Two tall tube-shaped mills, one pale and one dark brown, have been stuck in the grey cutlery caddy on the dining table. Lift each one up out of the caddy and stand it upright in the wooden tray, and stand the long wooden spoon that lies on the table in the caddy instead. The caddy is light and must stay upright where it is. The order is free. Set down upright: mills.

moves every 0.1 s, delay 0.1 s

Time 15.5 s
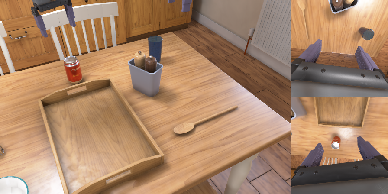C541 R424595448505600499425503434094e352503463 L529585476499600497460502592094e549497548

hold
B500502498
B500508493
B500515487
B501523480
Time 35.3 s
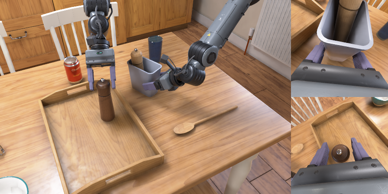C541 R462630411509566426401500489069e452550531 L503656454434554552562500578074e588570476

hold
hold
hold
hold
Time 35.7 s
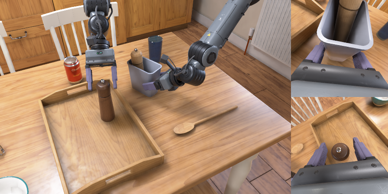C541 R462630411509566426401500489072e452550531 L503656454434554552562500578074e588570476

R500494506
R500487512
R498481520
R500478527499498500500
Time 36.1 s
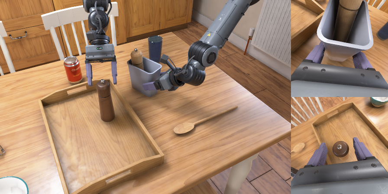C541 R462626415508566426401500489072e448547533 L503656454434554552562500578074e588570476

R504479534499493499500
R510484541499487499500
R515491544498482499500
R519497545498480498500e480492534
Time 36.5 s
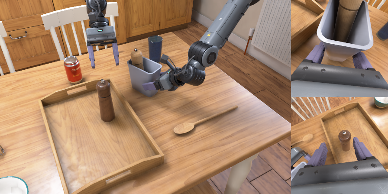C541 R465618431519565426403500475072e435540547 L503656454434554552562500578074e588570476

R520500546498479498500e484493530
R520500547497478498500
R520500547497478498500
R519500546498478498500
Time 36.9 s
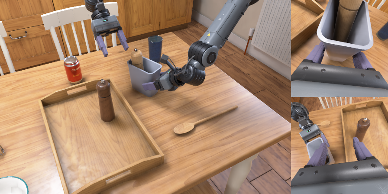C541 R473617452543561433416501446072e427537561 L503656454434554552562500578074e588570477

R517500542498480498500
R514500536498483498500
R511500527499488499500
R507500518499492499500
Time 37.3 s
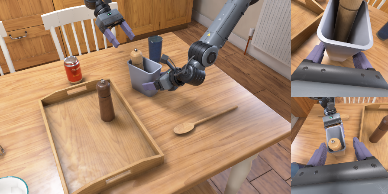C541 R479617469561558446433500426072e424536571 L503656454434554552562500578074e588570477

R504501510500495499500
hold
hold
hold
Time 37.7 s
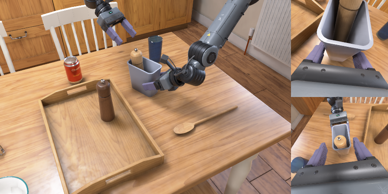C541 R481617473564557449438500422072e423536573 L503656454434554552562500578074e588570477

R503507498
R508514496499501499500
R513520493498501498500e505511485
R516524490497501498500e507515482
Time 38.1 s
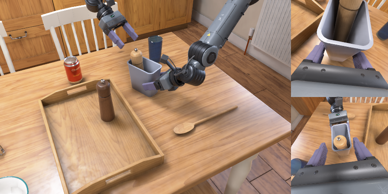C541 R483621471564556448437500422072e424538571 L503656454434554552562500578074e588570477

R517523488
R516521489
R513515489499500499500
R510510492
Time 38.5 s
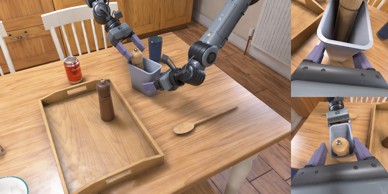C541 R491630466565554447437500422072e428545563 L503656454434554552562500578074e588570477

R505505497
hold
L501502502
R500500500500500500460
